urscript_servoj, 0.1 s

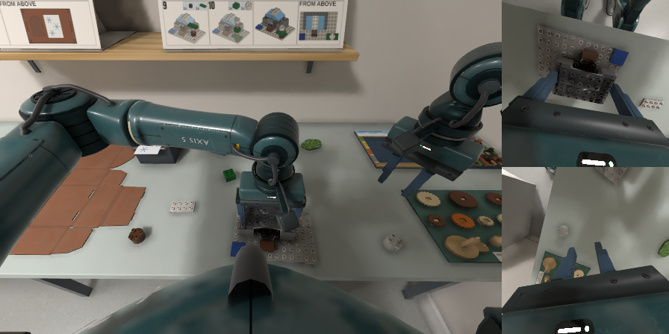R joints 108 71 -97 125 -80 95 -76, 357 -290 157, 1 -1 -100, 78 63 0, 35. L joints 89 10 -92 110 -92 88 -83, 327 -38 80, 0 -1 -100, 5 100 -1, 99. Torso joints 307. Base. Head 0 46. Camera 110 0 457, 70 0 -72, 0 -100 0
servoj([1.8846, 1.2467, -1.6967, 2.1820, -1.4028, 1.6600, -1.3189]) # right
rq_move(173) # right
servoj([1.5522, 0.1747, -1.6021, 1.9192, -1.6044, 1.5342, -1.4477]) # left
rq_move(25) # left
set_torso([0.307])
set_base([0.000, 0.000, 0.0000])
set_head([-0.0002, 0.7986])

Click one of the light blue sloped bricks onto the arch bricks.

servoj([1.8783, 1.2471, -1.7008, 2.1838, -1.4100, 1.6533, -1.3185]) # right
servoj([1.5881, 0.2095, -1.5817, 1.9261, -1.5999, 1.5364, -1.2769]) # left
rq_move(76) # left
set_torso([0.310])
set_base([0.000, 0.000, -0.0002])
